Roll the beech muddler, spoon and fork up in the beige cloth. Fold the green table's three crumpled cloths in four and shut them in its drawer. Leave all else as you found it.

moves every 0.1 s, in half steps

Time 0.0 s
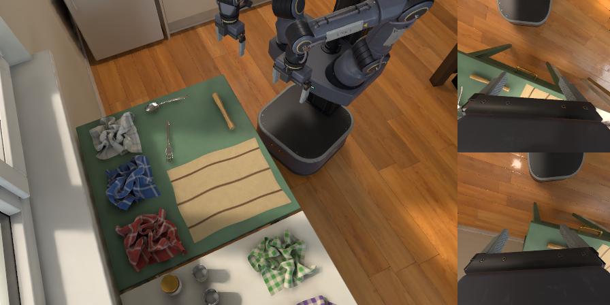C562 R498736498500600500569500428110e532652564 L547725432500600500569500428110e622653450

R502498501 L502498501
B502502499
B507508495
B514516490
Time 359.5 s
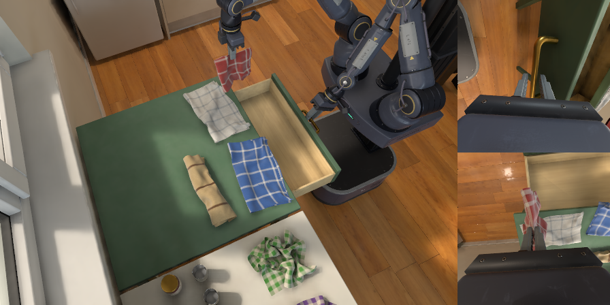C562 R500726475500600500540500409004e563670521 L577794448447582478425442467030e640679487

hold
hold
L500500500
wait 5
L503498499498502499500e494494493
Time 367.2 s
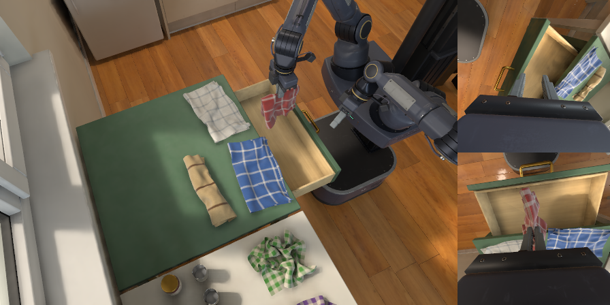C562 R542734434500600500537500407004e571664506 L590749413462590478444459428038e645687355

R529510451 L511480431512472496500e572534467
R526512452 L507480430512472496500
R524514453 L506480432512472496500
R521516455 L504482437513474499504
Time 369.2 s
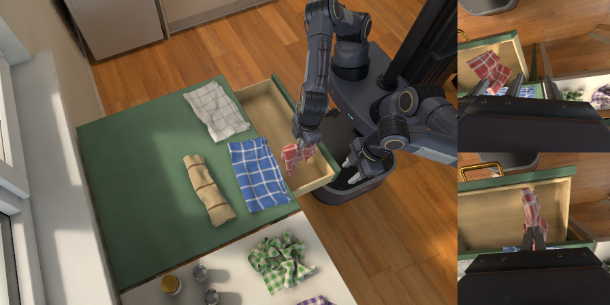C562 R559756397500600500537500407004e572679472 L588737359480598497514500401046e673701347

hold
hold
hold
R500500504
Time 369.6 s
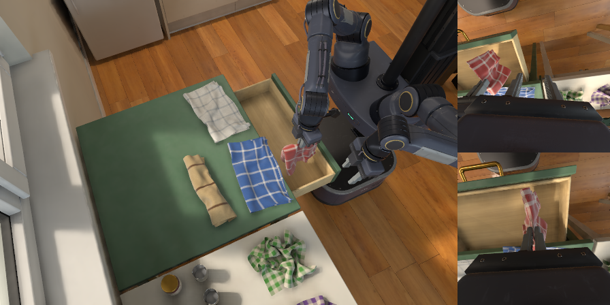C562 R559756397500600500537500407004e572679472 L588737359480598497514500401046e673701347

R500500506 L498498506
hold
hold
hold
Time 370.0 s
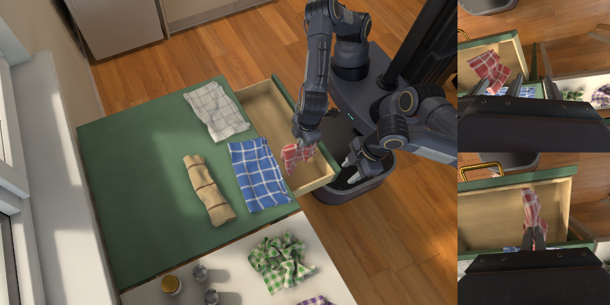C562 R559756397500600500537500407004e572679473 L588737359480598497514499401046e673701347

hold
hold
hold
hold
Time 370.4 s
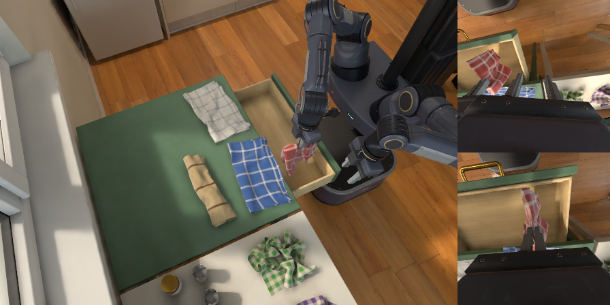C562 R559756397500600500537500407004e572679473 L588737359480598497514499401046e673701347

hold
hold
hold
hold
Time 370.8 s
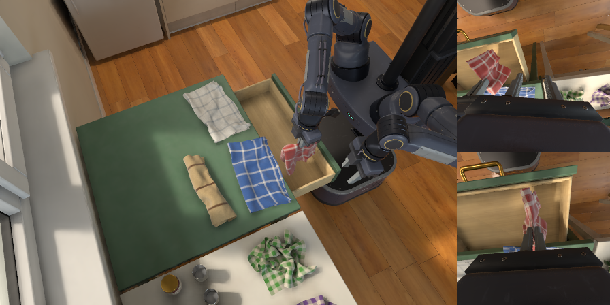C562 R559756397500600500537500407004e572679473 L588737359480598497514499401046e673701347

hold
hold
hold
hold
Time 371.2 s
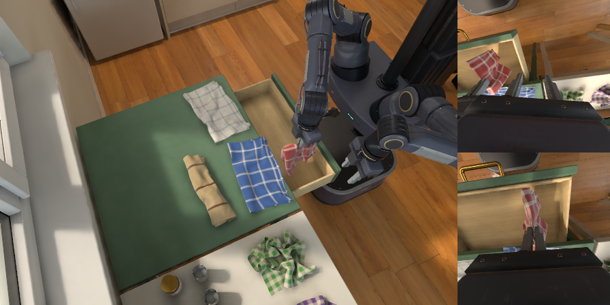C562 R559756397500600500537500407004e572679473 L588737359480598497514499401046e673701347

hold
R501502503500502500500
R500506504
R499516504
